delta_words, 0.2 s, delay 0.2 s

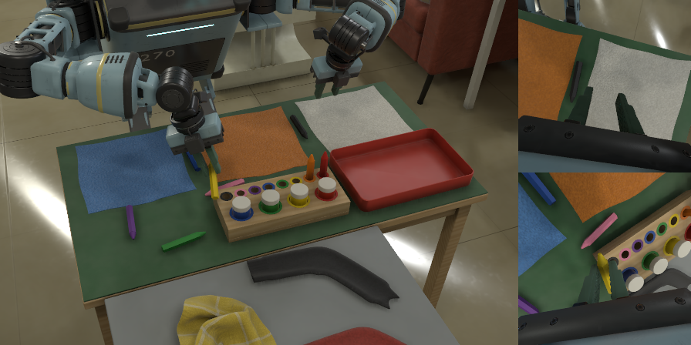R -92 870 987, 31 95 -5, 95 -31 4, 15. L 183 861 1277, -13 94 32, 94 1 35, 37. Base. Camera 1731, 1 67 75, 100 -1 0

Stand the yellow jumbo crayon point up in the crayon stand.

R right 27 up 7 away 6 tipaway 10 cw 10 tipright 7 close 6 L right 0 B500500500
